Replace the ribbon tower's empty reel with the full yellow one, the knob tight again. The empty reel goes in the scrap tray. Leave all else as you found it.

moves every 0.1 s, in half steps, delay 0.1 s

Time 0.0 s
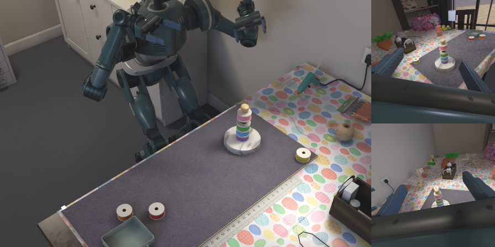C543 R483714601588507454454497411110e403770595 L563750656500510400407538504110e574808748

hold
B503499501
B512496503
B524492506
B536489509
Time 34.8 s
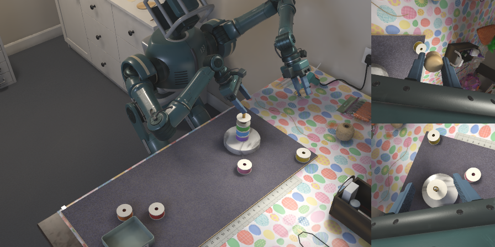C543 R552776571560578482472500404075e473762530 L608770579538579452546439436032e598722681

hold
hold
hold
R501510498
R501520498
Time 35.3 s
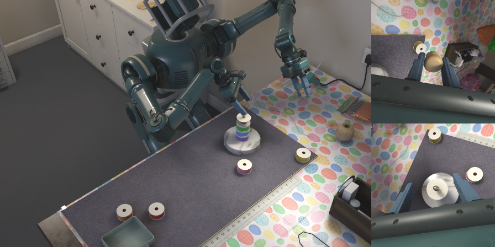C543 R552777571560578483473500404075e472764530 L608770579538579452546439436032e598722681

R501538498e491512498
R500554497499502502500e490522497
R498558499
R500552500
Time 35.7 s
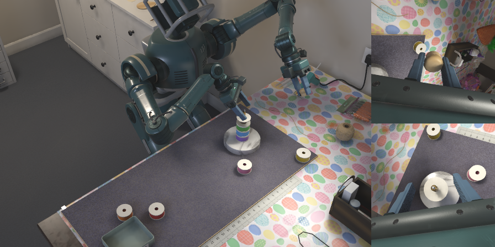C543 R552786571559579483472500404075e471767529 L608770579538579452546439436032e598722681

R500540500
R500526500498500499470
R500512500498504499500
R500502500500508500500
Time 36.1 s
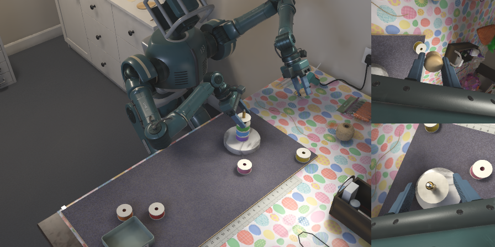C543 R552794571559579482472499404071e469773529 L608770579538579452546439436032e598723681

R500498500500510500500
R498498499500510500500
hold
R500500500
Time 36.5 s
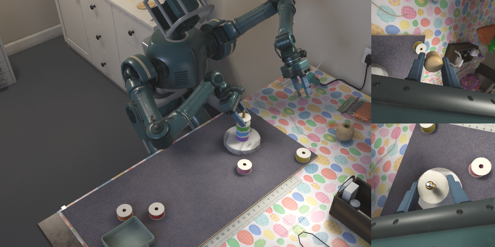C543 R552795571558578478465499406052e471772530 L608770579538579452546439436032e598723681

hold
hold
R500488500
R500472500
R500452500
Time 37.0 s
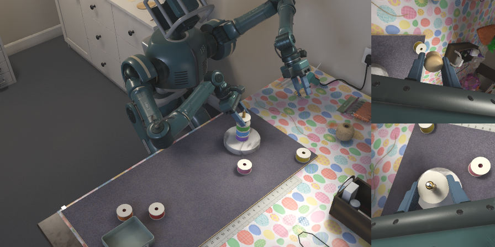C543 R552794571558578478465499406052e472772530 L608770579538579452546439436032e598723681

R500436500
R500426500
R497426498502502501500
R483436482501508498500
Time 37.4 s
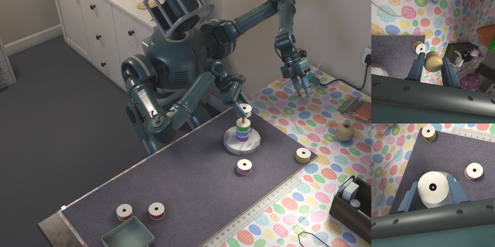C543 R552781571558578478465499406052e474764531 L608770579538579452546439436032e598723681

R468454463500514500500e464458487
R448478440500518500500e432462480
R434498426500522500500
R427514418500524500500
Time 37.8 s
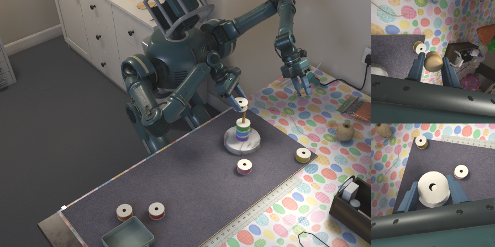C543 R545770563556578472456500410052e466756528 L608770579538579452546439436032e598722681

R428520416500524500500
R428524416500522500500
R427524418499522502500
R427524418499524502500
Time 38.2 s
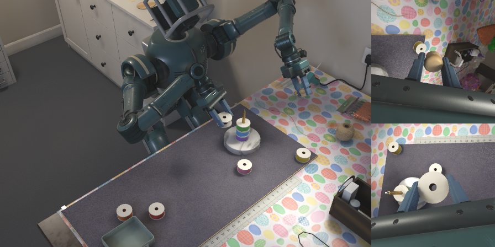C543 R529774544550578463441500419052e445760525 L608770579538579452546439436032e598723681

R427524418500524500500
R429522419500522500500
R427522418500524500500
R425524417500524500500
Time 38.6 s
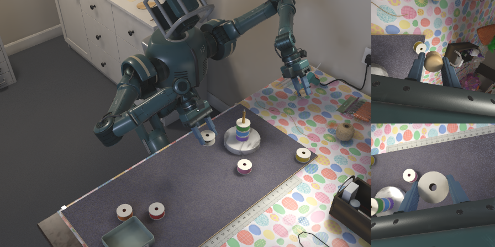C543 R513779526543578455428500431052e424765527 L608770579538579452546439436032e598723681

R425524417500524500500
R426522420499524502500
R426522420499522502500
R426524420500522500500
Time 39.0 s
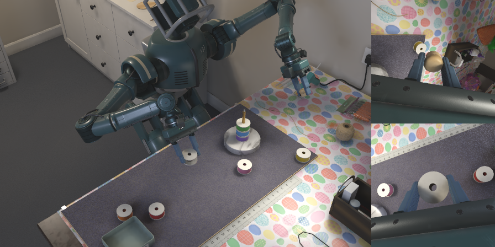C543 R496785508534578448416500445052e407766534 L608770579538579452546439436032e598723681

R424524418500524500500
R426524420500524500500
R426524420500524500500
R426524420500524500500
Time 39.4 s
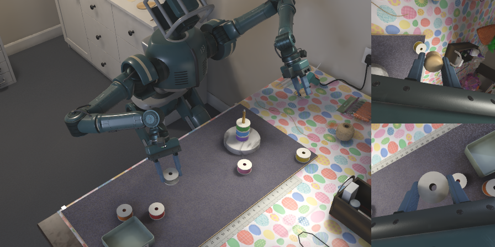C543 R480790490524579443408500461052e396766541 L608770579538579452546439436032e598723681

R426522420499522502500
R426522420499524502500
R426524422498524499500
R425524421498524499500
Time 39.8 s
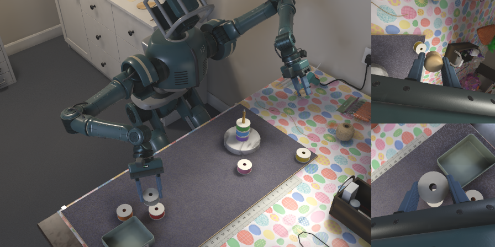C543 R463795473513579440403499478052e393765544 L608770579538579452546439436032e598723681

R426524422500522500500
R437528431500520500500
R447532444499518502500
R464530465499514502500
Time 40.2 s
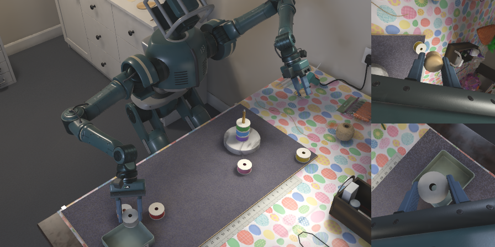C543 R447801456504579438400500494052e393766543 L608770579538579452546439436032e598723681

R485524483500508500500
R496514495
hold
R502500501
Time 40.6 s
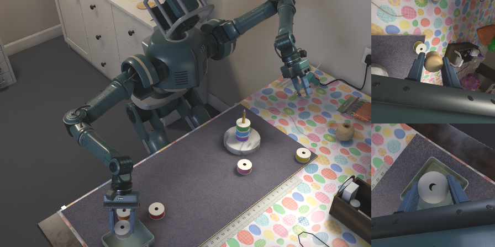C543 R442806451499579438400499501052e395768542 L608770579538579452546439436032e598723681

hold
hold
hold
R504506501
R508518499
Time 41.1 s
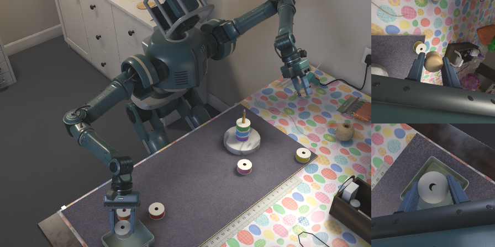C543 R442806451499579438400499501052e395768542 L608770579538579452546439436032e598723681

R510536500
R510550500e502500497
R507554501e504502498
R503544500
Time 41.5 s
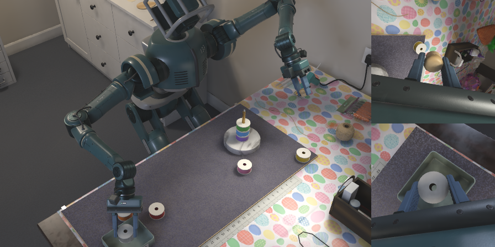C543 R444814451499579438400499501052e396768541 L608770579538579452546439436032e598723681

R500534500
R499522502
R500510500
hold
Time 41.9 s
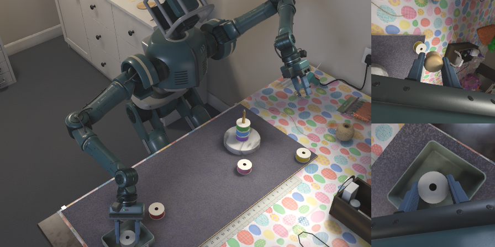C543 R445821451499579438400500501052e396770541 L608770579538579452546439436032e598722681

hold
hold
R500498500500500500516
R500496500
R500486500
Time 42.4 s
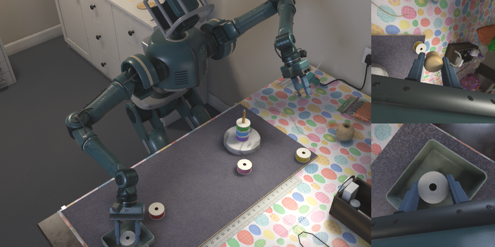C543 R445822451499579438400500501052e396770541 L608770579538579452546439436032e598722681

R499474502500500500514
R503454502498496499500
R515440507498492499500
R541444522500486500500
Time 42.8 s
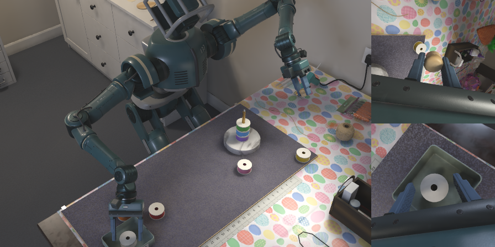C543 R445815451500578438400500500075e396768542 L608770579538579452546439436032e598722681

R567456537500478500500
R584474545498474499500
R594488552498474499500
R597496555500474500500
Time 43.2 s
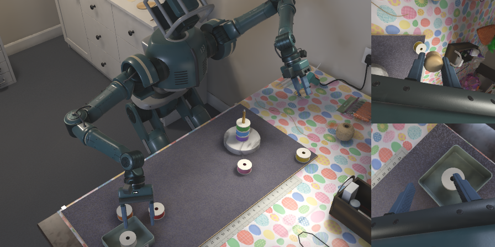C543 R458806458510578438401500485075e396768541 L608770579538579452546439436032e598722681

R596498552498474499500
R598500553500472497500
R595502554501472498500e530506481
R597500555500472500500
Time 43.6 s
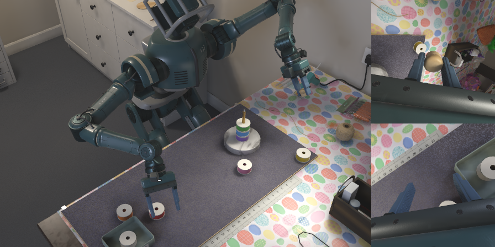C543 R479805470523577441406501465075e401770538 L608770579538579452546439436032e598722681

R598498556498474499500
R595500556500474497500
R595500556500472497500
R595500556498472499500
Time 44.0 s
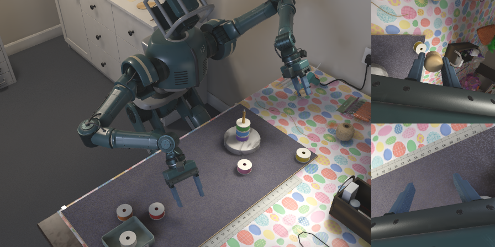C543 R501805482535577446415501447075e410773533 L608770579538579452546439436032e598722681

R595498556498474499500
R595500556498472499500e563506481
R594500555498472499500
R594498555500474497500
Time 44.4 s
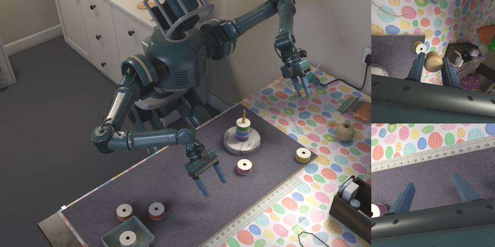C543 R522805495546576454428501430075e423775528 L608770579538579452546439436032e598723681

R595500556501474498500
R595500556498472499500
R594498558498472499500
R593498557500474497500
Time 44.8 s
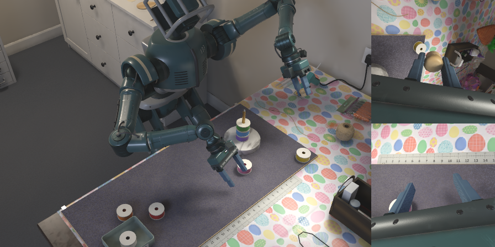C543 R543805507555575464444501417075e439778526 L608770579538579452546439436032e598723681

R594500558500474497500
R593500557498474499500
R593498560498474499500e579492513
R591498558500474497500
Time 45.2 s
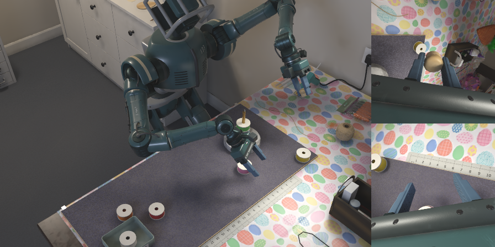C543 R564805520562575476462501407075e457779527 L608770579538579452546439436032e598723681

R590500557500472497500
R591500558498472499500
R591498558498474499500
R591498558500474497500
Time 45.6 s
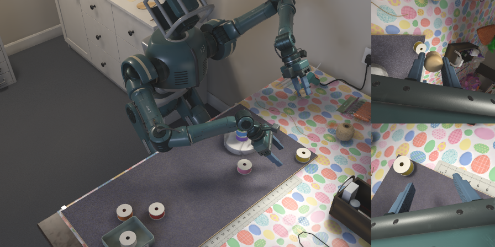C543 R584805533566574489483501402075e475778532 L608770579538579452546439436032e598722681

R588502556500474497500
R580508550498476499500
R568514543498480499500
R540518526498486499500
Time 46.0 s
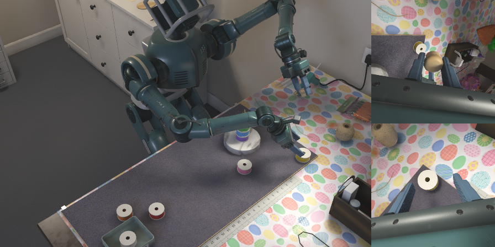C543 R604805545568573502502500400075e493776543 L608770579538579452546439436032e598722681

R519520512500492497500
R506514502
hold
R500498500500500500500
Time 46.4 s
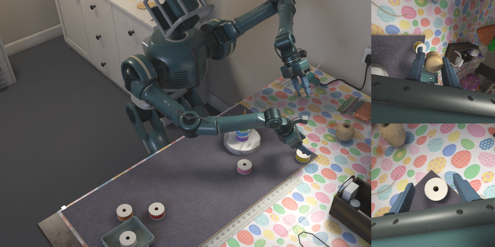C543 R610809549568573507510500400075e498777548 L608770579538579452546439436032e598722681

hold
R500502500
R500512500
R502524501
R503542502500498503500
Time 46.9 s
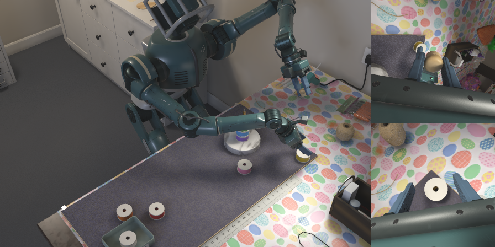C543 R610810549568573507510500400075e498778548 L608770579538579452546439436032e598723681

R502556501
R501548498
R501534498500500500472
R500518500
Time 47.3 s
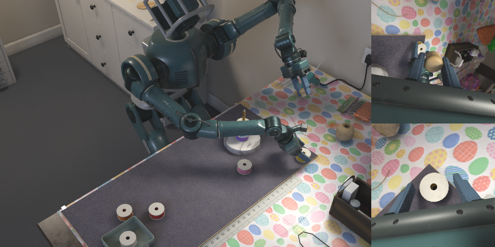C543 R611820549567574507511500401075e499782551 L608770579538579452546439436032e598723681

hold
hold
hold
hold
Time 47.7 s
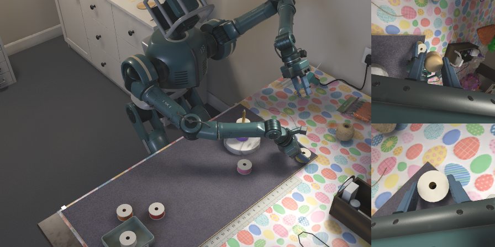C543 R611822549567573508511500401054e499783551 L608770579538579452546439436032e598723681

hold
hold
R500490500
R499476502500502500500
R493452502500504500500
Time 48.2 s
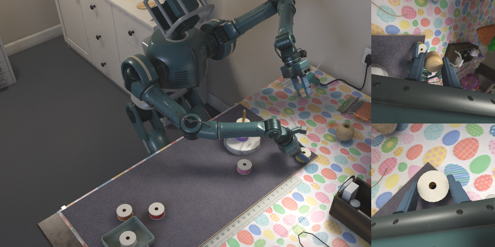C543 R611821549567574507510500401054e499783551 L608770579538579452546439436032e598723681

R485432503500508500500
R470420509500510500500
R454418517500512500500
R440420522500512500500
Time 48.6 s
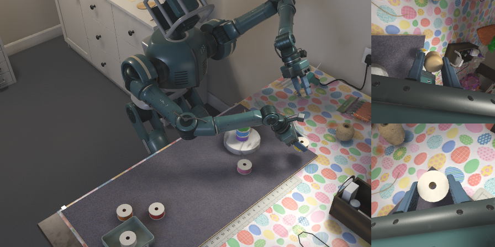C543 R606806551568573503504500400054e495777546 L608770579538579452546439436032e598723681

R433428524500512500500
R429434526502512501500
R424438527502512501500
R420444529502512501500
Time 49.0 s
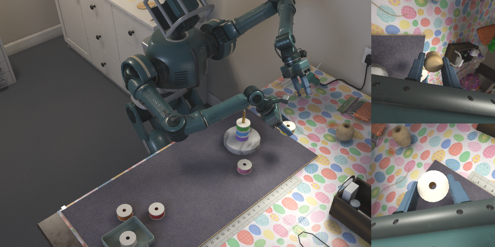C543 R590790556568573496494500400054e485770537 L608770579538579452546439436032e598723681

R418446530500512500500
R417450532500514500500
R416452533500514503500
R414456532500512503500
